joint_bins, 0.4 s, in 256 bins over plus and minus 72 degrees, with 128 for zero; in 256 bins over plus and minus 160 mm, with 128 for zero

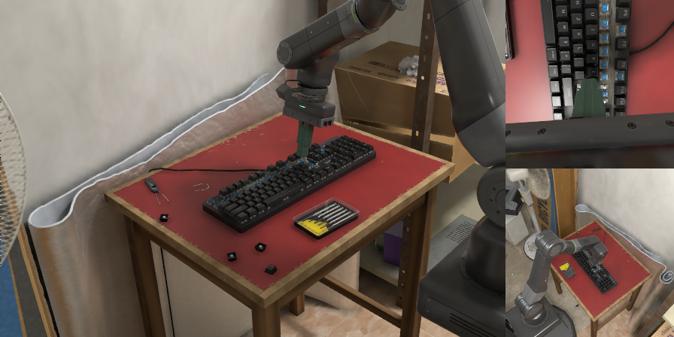R joints -3 36 86 16 58 84, 545 10 70, 0 23 -97, 100 1 0, 0. Torso joints 323. Base. Camera -246 918 710, 63 -60 -49, -71 -71 -5

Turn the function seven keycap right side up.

88 124 142 91 122 183 63 128 128 128 128
